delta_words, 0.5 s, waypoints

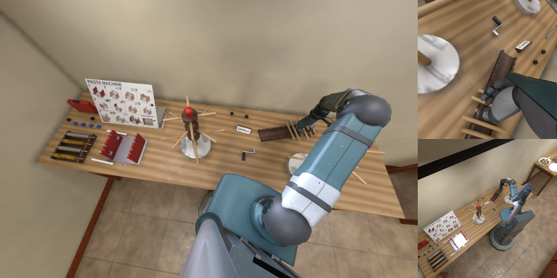R 594 769 417, 59 80 -10, -79 60 11, 16, tips 15 31 124, 24 62 126, 6 62 126. Base. Camera 1737, 0 90 43, 100 0 0

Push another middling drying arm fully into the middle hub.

R left 41 down 49 away 42 tipaway 1 ccw 17 open 1t500500500i500500500m500500500 B500500500
